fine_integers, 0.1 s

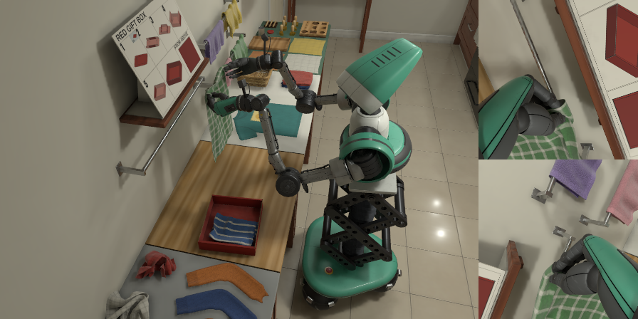R 652 -103 521, 73 68 -2, 63 -69 -36, 0, tips 16 43 124, 22 51 126, 6 47 123, -13 47 122, -28 49 109. L 655 110 522, 73 -68 -2, -63 -68 37, 0, tips 14 -46 123, 23 -51 126, 4 -48 126, -13 -47 122, -28 -49 109. Base. Camera 195 1247 1303, 22 -70 -68, -97 -25 -6
65155,-10267,52124,-18018,-3405,-15213,0,1556,4347,12440,2191,5112,12593,595,4743,12329,-1281,4707,12158,-2761,4872,10937,65460,10983,52182,17933,-3330,15163,0,1411,-4561,12326,2273,-5086,12589,444,-4762,12569,-1250,-4692,12159,-2753,-4914,10924,0,0,0

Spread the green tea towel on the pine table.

67264,-10424,49095,-18449,-3081,-14609,0,2122,8613,9721,1815,2405,11155,497,3891,11874,-1280,4774,12156,-2730,4883,10932,67587,10990,49142,18389,-3039,14548,0,2120,-8441,9830,1790,-2477,11204,506,-3422,11776,-1249,-4737,12157,-2755,-4961,10920,-4,-17,0
